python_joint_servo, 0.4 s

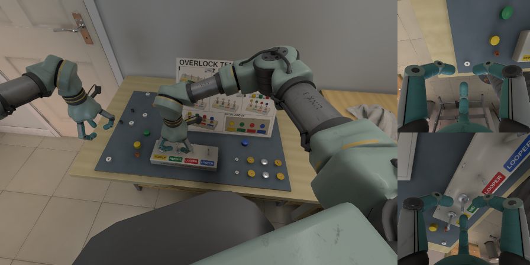R joints 85 19 -110 91 -120 81 75, 499 -72 72, 1 0 -100, -91 41 0, 38, tips 0 -30 133, 22 13 132, -23 13 133. L joints 86 25 -99 67 -118 94 -77, 613 185 139, 0 0 -100, 0 -100 0, 36, tips 0 26 133, 23 -13 133, -22 -13 133. Torso joints 394. Base. Head -18 51. Camera 100 -23 662, 59 -20 -79, -32 -95 0
right.servo_j([1.478, 0.340, -1.916, 1.594, -2.089, 1.413, 1.317])
right.gripper.move(0.038)
right.move_thumb(0.000, -0.030, 0.133)
right.move_index(0.022, 0.013, 0.132)
right.move_middle(-0.023, 0.013, 0.133)
left.servo_j([1.503, 0.439, -1.720, 1.165, -2.055, 1.646, -1.335])
left.gripper.move(0.036)
left.move_thumb(0.000, 0.026, 0.133)
left.move_index(0.023, -0.013, 0.133)
left.move_middle(-0.022, -0.013, 0.133)
torso.move(0.394)
base.move(0.000, 0.000, 0.000)
head.move(-0.321, 0.898)

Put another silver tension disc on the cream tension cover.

right.servo_j([1.560, 0.552, -1.931, 1.841, -2.106, 1.443, 1.327])
right.gripper.move(0.037)
right.move_thumb(0.000, -0.026, 0.133)
right.move_middle(-0.022, 0.013, 0.133)
left.move_thumb(0.000, 0.027, 0.133)
left.move_middle(-0.023, -0.013, 0.133)
